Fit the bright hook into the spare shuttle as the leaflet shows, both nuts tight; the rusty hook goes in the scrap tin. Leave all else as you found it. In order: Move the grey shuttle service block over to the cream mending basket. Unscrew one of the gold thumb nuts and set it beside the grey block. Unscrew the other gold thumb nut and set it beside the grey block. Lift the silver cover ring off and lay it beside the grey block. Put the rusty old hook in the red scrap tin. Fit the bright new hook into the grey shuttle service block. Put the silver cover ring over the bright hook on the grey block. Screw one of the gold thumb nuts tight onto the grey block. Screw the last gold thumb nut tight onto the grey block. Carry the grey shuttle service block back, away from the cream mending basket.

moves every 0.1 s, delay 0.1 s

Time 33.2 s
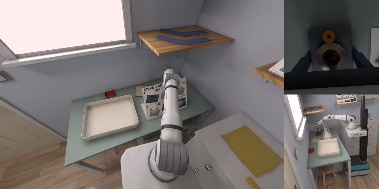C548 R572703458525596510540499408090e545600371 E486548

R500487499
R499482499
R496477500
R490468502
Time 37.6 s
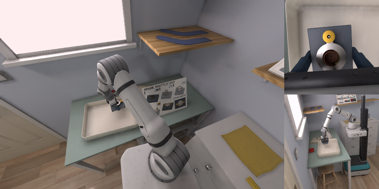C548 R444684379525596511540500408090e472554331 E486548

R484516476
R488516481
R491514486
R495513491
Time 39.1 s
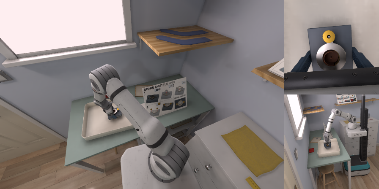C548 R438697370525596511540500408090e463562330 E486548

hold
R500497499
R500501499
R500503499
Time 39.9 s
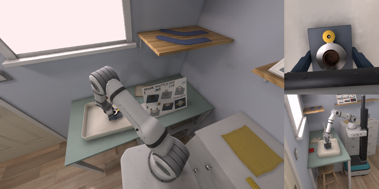C548 R438702370525596511540500408090e462565331 E486548

hold
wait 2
R500494499
R500495499500500499500
R500496499
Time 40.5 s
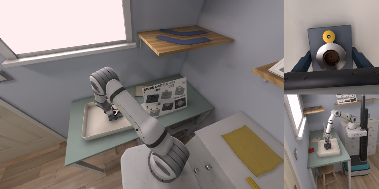C548 R438703371525596511540500408090e462566332 E486548

R501503499500500500512
hold
hold
hold
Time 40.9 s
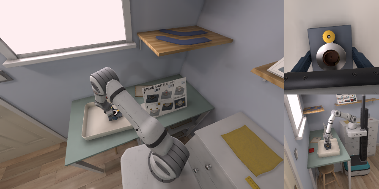C548 R438703371525596511540500408094e461567333 E486548

hold
hold
hold
hold
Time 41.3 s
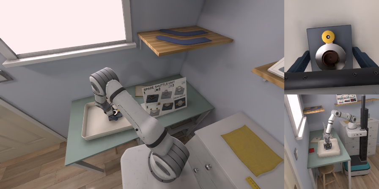C548 R438703371525596511540500408102e461567332 E486548

R501489500
R500478500500499500500
R499469500498494502500
R498468498495488505468
R494467497492480509500
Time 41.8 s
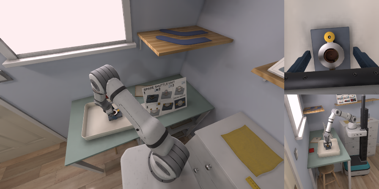C548 R438696371524596511543499410102e463562331 E486548

R489467495490475511460
R483472492491474511460
R479479492493477510460
R482486493495483508460
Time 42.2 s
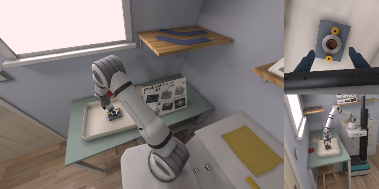C548 R434684369509600504568497427077e471551328 E486548

R488490495497489506466
hold
hold
R499500500
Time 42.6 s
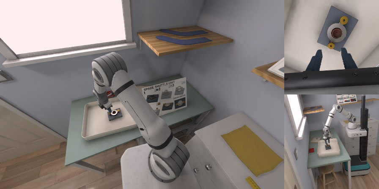C548 R429680367500600500580500440041e472548327 E486548

hold
hold
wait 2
R500501500
hold
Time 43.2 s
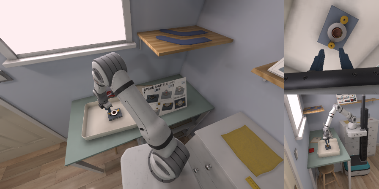C548 R429680367500600500580500440034e472548327 E486548

hold
hold
R500509500500500500494
R500518501
R500522501
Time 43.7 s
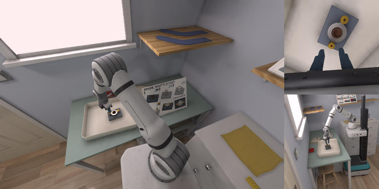C548 R428681367500600500580500440033e472549327 E486548

R500517501
R500513500
R500510500
R500507500
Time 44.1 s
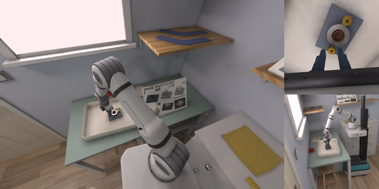C548 R428688367500600500580500440028e469554330 E486548

hold
hold
R500499499500499500481
hold
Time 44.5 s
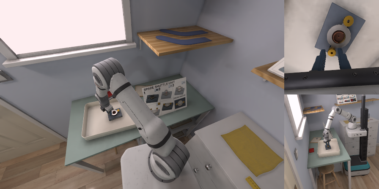C548 R428690367500600500580500440028e469555330 E486548

hold
hold
hold
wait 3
R500499500500479500500
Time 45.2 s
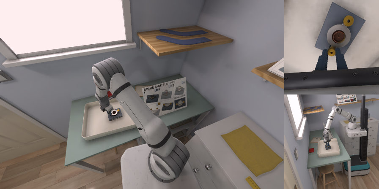C548 R428690367500600500580500441018e469555330 E486548

R500499500500456500500
R500499500500444500500
R500499500500443500500
R500499500500443500500
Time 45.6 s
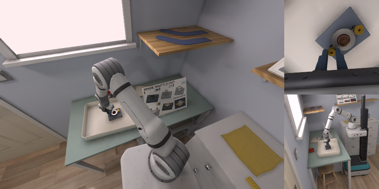C548 R429690367500600500599500484018e469555330 E486548

R500499501500443500500
R500499501501443500500
R500499500501443501500
R499499500500443501500
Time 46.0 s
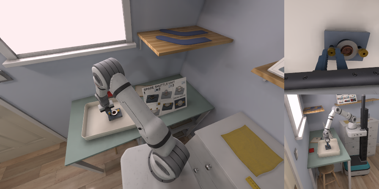C548 R429690367500600500581500559018e469555330 E486548

R499499500500443500500
R499499500500443500500
R499500500501443500500
R500499500501443500500
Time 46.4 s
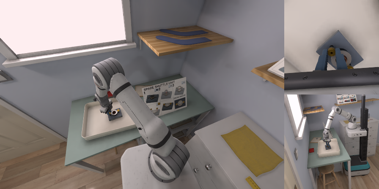C548 R429690367500600500515500599018e469555330 E486548

R500499500500443500500
R500499500500443500500
R500499500500443501500
R500499500500443501500
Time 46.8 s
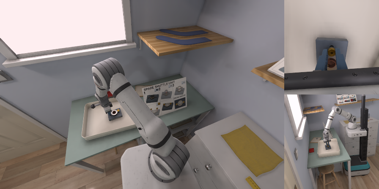C548 R429690367500600500440500580018e469555330 E486548

R500499500500443500500
R500499500501443500500
R500500500501443501500
R500500500500443501500
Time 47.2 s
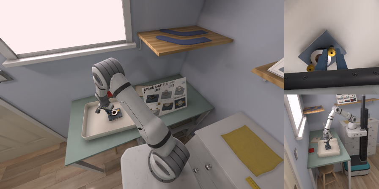C548 R429690367500600500400500504018e469555330 E486548

R500500500500447500510
R500500500500465500507
hold
hold
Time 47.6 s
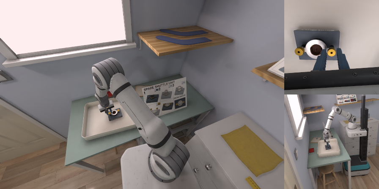C548 R428690367500600500415500448028e469555330 E486548

hold
R500499500500500500500
hold
hold
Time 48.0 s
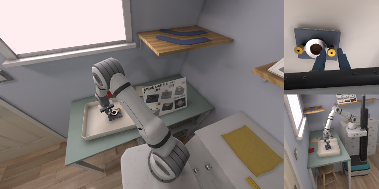C548 R429690367500600500416500446025e469555330 E486548

hold
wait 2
R500500500500523500500
R500500500500546500500
R500500500500559500500
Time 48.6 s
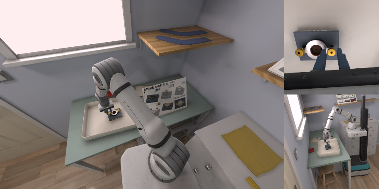C548 R428690367500600500407500463025e469555330 E486548

R500500500500560500500
R500500499500560500500
R500500499500560500500
R500500500499560500500
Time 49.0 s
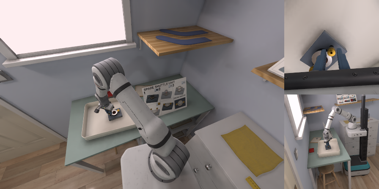C548 R428690367500600500410500544025e469555330 E486548

R500500500499560500500
R500500500500560500500
R500499500500560500500
R500499500500560500500
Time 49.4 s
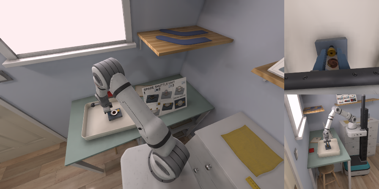C548 R428690367500600500472500596025e469555330 E486548

R500500500499560500500
R500500500499560500500
R500500500500560500500
R501499500500560500500
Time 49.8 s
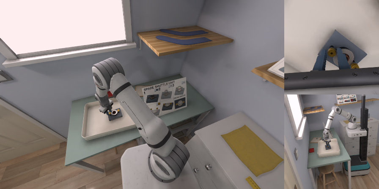C548 R428690367500600500552500585025e469555330 E486548

R500500499500560500500
R500500500499560500500
R500500500499560500500
R500500500500560500500
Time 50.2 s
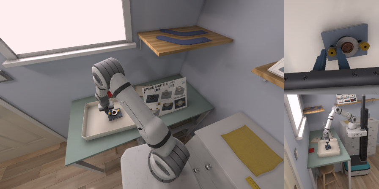C548 R428690367500600500598500519025e469555330 E486548

R500500500500560500500
R500500499500560500500
R500499500499561500500
R500499500499560500500
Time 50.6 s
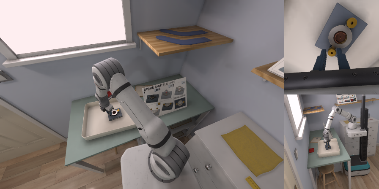C548 R428690367500600500580500440025e469555330 E486548

R500500500500560500500
R500500500500560500500
R500500499500556500500
R500499500500537500500
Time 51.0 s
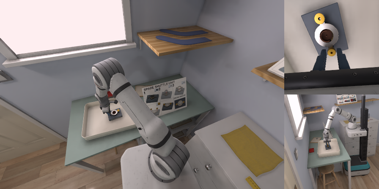C548 R428690367500600500509500400025e469555330 E486548

hold
R500500500500503500500
R500500500500500500488
hold
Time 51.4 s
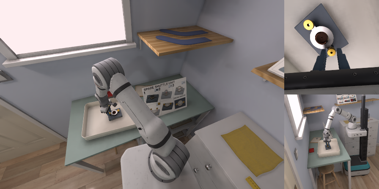C548 R428690367500600500486500401025e469555330 E486548

hold
hold
hold
hold
R500500500500500500493
R500500500500500500504
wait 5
R500500500500477500500
